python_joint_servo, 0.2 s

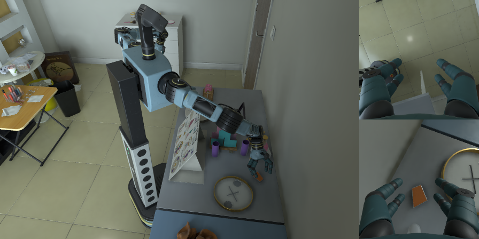R joints 76 71 -120 85 -122 68 47, 371 -570 851, -13 -53 -84, -97 24 0, 62, tips 19 -39 131, 19 39 131, -19 39 131, -19 -39 131. L joints 85 94 -94 98 -106 92 38, 340 579 1023, -18 27 -94, 84 54 -1, 67, tips 19 42 131, 19 -42 131, -19 -41 131, -19 42 131. Torso joints 796. Base. Camera -358 -1049 1926, 36 66 -66, 87 -50 -3
right.servo_j([1.329, 1.237, -2.087, 1.482, -2.135, 1.188, 0.816])
right.gripper.move(0.062)
right.move_thumb(0.019, -0.039, 0.131)
right.move_index(0.019, 0.039, 0.131)
right.move_middle(-0.019, 0.039, 0.131)
right.move_ring(-0.019, -0.039, 0.131)
left.servo_j([1.483, 1.649, -1.647, 1.719, -1.851, 1.614, 0.656])
left.gripper.move(0.067)
left.move_thumb(0.019, 0.042, 0.131)
left.move_index(0.019, -0.042, 0.131)
left.move_middle(-0.019, -0.041, 0.131)
left.move_ring(-0.019, 0.042, 0.131)
torso.move(0.796)
base.move(0.000, 0.000, 0.000)

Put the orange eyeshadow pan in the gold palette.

right.servo_j([1.304, 1.237, -2.115, 1.519, -2.256, 1.132, 0.791])
right.gripper.move(0.063)
right.move_thumb(0.019, -0.040, 0.131)
left.move_middle(-0.019, -0.042, 0.131)
left.move_ring(-0.019, 0.041, 0.131)
